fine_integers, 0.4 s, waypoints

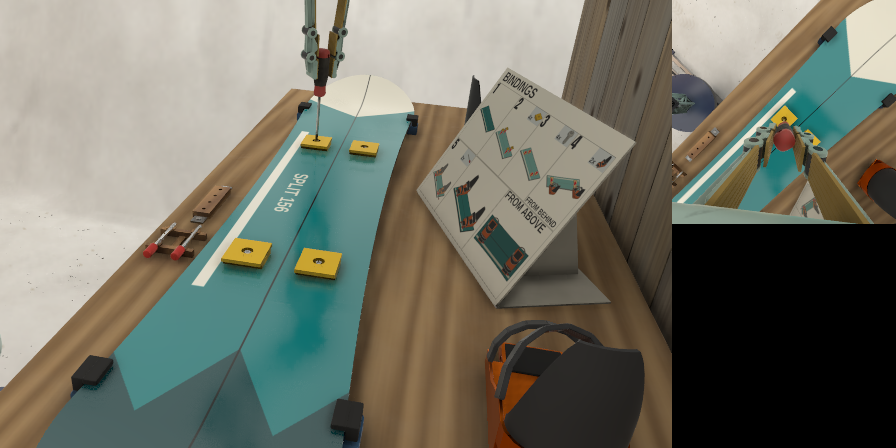R 538 -635 184, 3 3 -100, 59 -81 0, 32. Base. Camera -765 -834 483, 88 10 -46, 14 -99 7
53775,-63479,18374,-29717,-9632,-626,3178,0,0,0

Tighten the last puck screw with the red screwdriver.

53720,-63065,18065,-31366,492,-716,2318,4,58,0
